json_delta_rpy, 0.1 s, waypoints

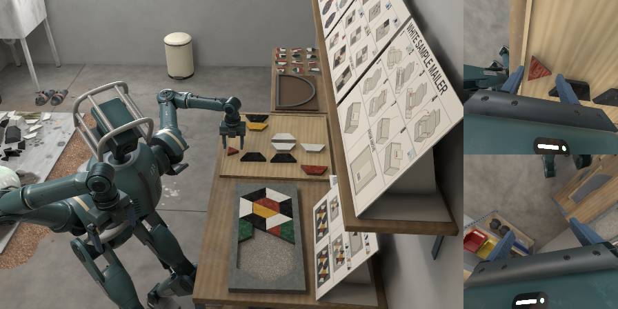R 320 -266 1161, 0 0 -100, 0 100 0, 110. L 114 534 889, -1 1 -100, 85 52 0, 63. Base. Camera 1140 -766 2130, -49 62 -61, 79 61 -3

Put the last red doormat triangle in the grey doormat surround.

{"right": {"position": {"x": 0.0, "y": 0.1, "z": 0.0}}, "left": {"position": {"x": 1.4, "y": -0.4, "z": -15.0}}, "base": {"forward": 0.4, "left": -0.4, "turn_left": 0.0}}
